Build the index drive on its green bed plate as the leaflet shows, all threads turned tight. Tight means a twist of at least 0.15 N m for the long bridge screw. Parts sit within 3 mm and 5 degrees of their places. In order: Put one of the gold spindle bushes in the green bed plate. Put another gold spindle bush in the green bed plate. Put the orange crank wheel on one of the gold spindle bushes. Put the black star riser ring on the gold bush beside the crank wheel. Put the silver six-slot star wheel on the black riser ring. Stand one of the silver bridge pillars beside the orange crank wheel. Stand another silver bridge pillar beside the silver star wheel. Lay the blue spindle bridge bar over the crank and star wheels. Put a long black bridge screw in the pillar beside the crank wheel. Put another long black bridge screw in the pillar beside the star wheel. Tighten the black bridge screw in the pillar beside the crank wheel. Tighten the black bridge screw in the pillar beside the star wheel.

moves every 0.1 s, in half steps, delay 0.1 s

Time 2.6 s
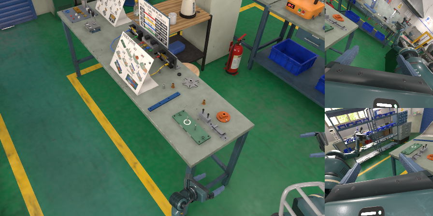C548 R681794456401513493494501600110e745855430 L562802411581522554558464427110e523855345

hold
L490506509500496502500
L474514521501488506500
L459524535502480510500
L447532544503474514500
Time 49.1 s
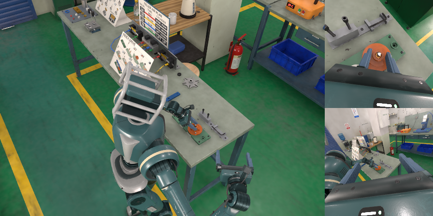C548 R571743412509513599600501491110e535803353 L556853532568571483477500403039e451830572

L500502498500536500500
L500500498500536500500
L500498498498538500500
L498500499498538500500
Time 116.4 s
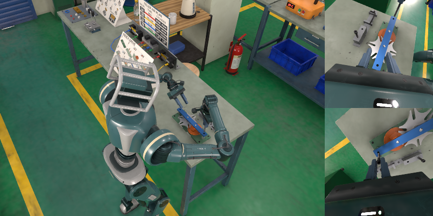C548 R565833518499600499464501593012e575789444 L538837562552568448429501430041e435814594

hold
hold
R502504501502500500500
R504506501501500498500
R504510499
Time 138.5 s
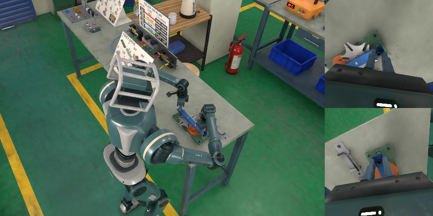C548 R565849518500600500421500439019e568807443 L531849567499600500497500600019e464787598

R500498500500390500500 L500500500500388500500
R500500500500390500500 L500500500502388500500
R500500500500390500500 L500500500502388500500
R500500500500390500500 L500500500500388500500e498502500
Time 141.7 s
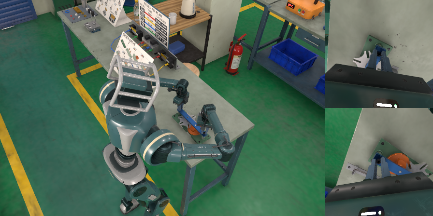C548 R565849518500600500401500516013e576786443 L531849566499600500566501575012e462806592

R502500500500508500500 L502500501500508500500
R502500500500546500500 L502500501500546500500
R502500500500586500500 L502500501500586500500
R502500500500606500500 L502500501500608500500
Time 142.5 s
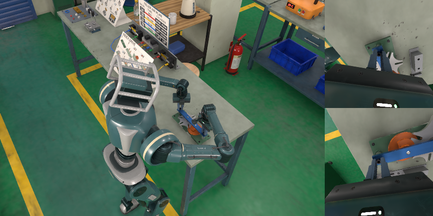C548 R566849517500600500463500593012e575789442 L531849566498600500598502481012e463800595

R500500500500610500500 L500500500498612500500
R500500502500610500500 L500500500498612500500
R500500502500610500500 L500500500498612500500
R500500502500610500500 L500500500498612500500
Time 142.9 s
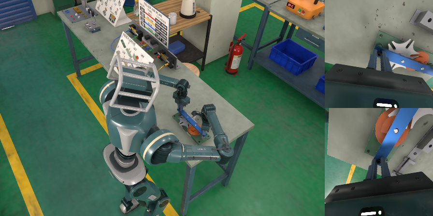C548 R565849517500600499542501591012e574792442 L531849566499600500552501415012e463797596

R500500502500610498500 L500500502500612500500
R500500502500612498500 L500500502500612500500
R501500504502610500500 L500500502498610500500
R501500504502610500500 L500500502498612500500
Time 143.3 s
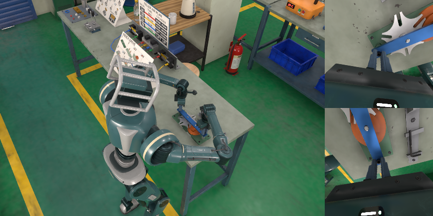C548 R565849517500600499595501531012e573795443 L531849566499600500473500404012e463794597

R501500504501610498500 L500500502500612500500
R503500503500610498500 L500500502500612500500
R503500503500610498500 L500500502500612500500
R503500503501612498500 L500500502500610500500
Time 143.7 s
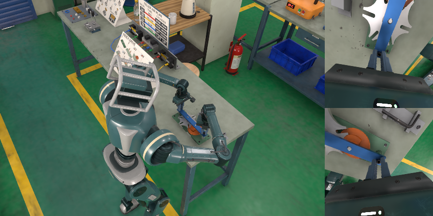C548 R565849517499600498588500453012e572798443 L531849566499600500411499455012e463791597

R503500503501612498500 L501500504498610500500
R505500503502610500500 L501500504499612502500
R504500501502610500500 L501500504500612500500
R504500501500610498500 L501500504500612500500
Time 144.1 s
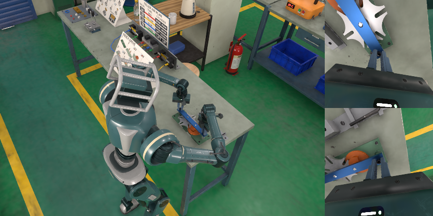C548 R565849517499600499527500404012e571802443 L531849566498600499406499534012e464789598

R504500501500610498500 L503500503500612500500
R504500501500610498500 L503500503500610500500
R504500501500612498500 L503500503500610500500
R504500499500612498500 L503500503500612500500
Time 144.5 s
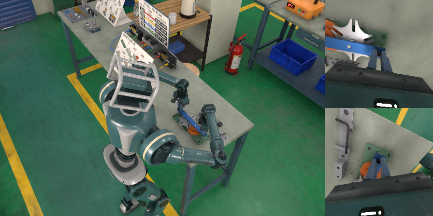C548 R565849518499600500449499414012e569806443 L531849566498600499461500592012e464787598

R504500499500604498500 L502500501500606498500
R504500499500566500500 L502500501501566498500
L502500501502524500500
hold
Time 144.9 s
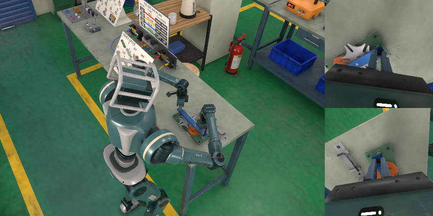C548 R565849518499600500409499458012e567809443 L531849566498600500520500598012e464786598

hold
R504500499498500499510 L502500501500498498510
R504500499498500499507 L502500501500498498507
L500500500500500500500
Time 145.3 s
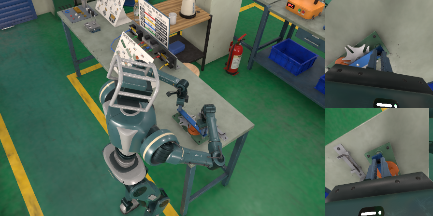C548 R565849518500600499409499459017e567809444 L531849567499600500520500598021e464786598

R500500498500498500500
R500500500500492500500 L500500500500492500500
R498500500500454500500 L500500500500454500500
R498500500500414500500 L500500500500412500500
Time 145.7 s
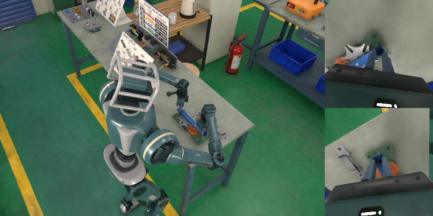C548 R566849518500600499411499454019e568808444 L531849567499600500514500599019e464786598

R500500500500394502500 L500500500502392500500
R500500500500390502500 L500500500502388500500
R500500500500390500500 L500500500500388500500e500500500
R500500500500390500500 L500500500500388500500
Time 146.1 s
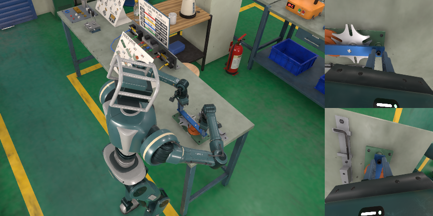C548 R565849517499600499469499405019e570803443 L531849566498600500441499580019e464788598

R500500500500390502500 L500500500502388500500
R500500500500390502500 L500500498502390500500
R500500500500390500500 L501500498500390498500
R500500500500390500500 L500500500500388498500
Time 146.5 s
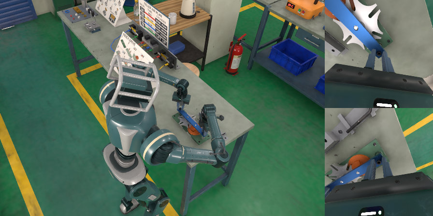C548 R565849518499600499547499412019e572799443 L531849566498600500401498512019e464789598

R500500500500388500500 L500500502502388500500
R500500500500388500500 L500500500502388500500
R500500500500390500500 L500500500500388500500
R500498502500390502500 L498500500500388500500
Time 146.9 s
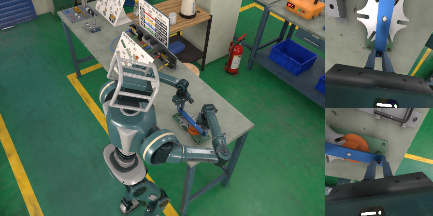C548 R565849518500600499597499475019e573796443 L531849566499600500424499435019e463792597

R500498500500390502500 L500500502502388500500
R502500500500390500500 L502500500502388500500
R500500500500390500500 L500502498500388500500
R500500500500390500500 L500502500500388500500
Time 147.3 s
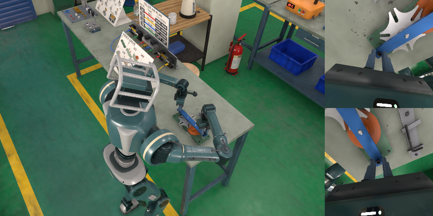C548 R566849517500600499585500553019e574793443 L531849566499600500497500400019e463795597

R500500500500390500500 L500500500502390500500
R500500500500390500500 L500500500502388500500
R500498502500390502500 L500498500502388500500
R500500500499390502500 L500500500502388500500
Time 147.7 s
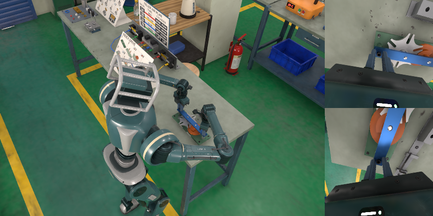C548 R566849518501600500521500598019e575790443 L531849566499600500571501429019e463798595

R500500500500390500500 L500500500500388500500
R500500500500390500500 L500502500500388500500
R500500500500390500500 L500500500502390500500
R500500500500390500500 L500500500502390500500
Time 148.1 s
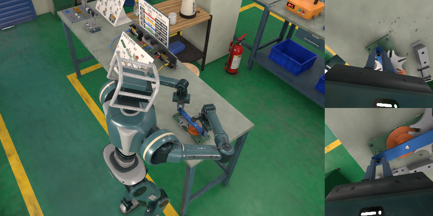C548 R565849517500600500443500582019e575788443 L531849567499600500600501504019e462802594

R500500500500390500500 L500500500502388500500
R500500500500398500500 L498502499500396500500
R500500500500434500500 L500500500500434500500
R500500500 L500500500500476500500
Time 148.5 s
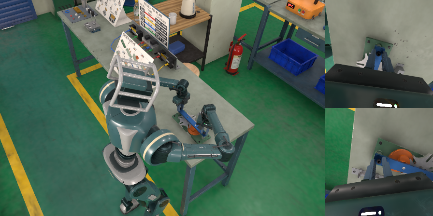C548 R566849518500600500402500521019e576786443 L531849566499600500570501572019e462806592

hold
R500500500500500500481 L500500500500500500481
hold
hold
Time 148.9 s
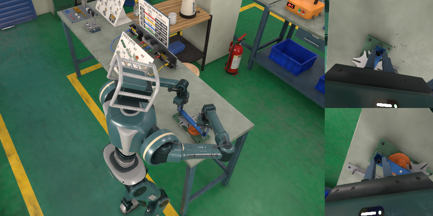C548 R565849518500600500401500516014e576786443 L531849566498600500566501575013e462806592

hold
R502500500500508500500 L500500502500508500500
R502500500500546500500 L500500502500546500500
R502500500500586500500 L500500502500586500500
